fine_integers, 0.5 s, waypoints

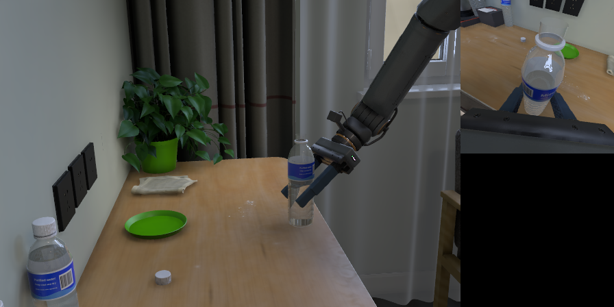R 478 428 73, -27 74 -62, 94 34 -1, 59. Camera -604 629 497, 96 -4 -27, -6 -100 -4
47761,42847,7344,-13339,-18930,-6430,5946

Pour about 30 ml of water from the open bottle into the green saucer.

47739,42846,7338,-13346,-18928,-6421,5396
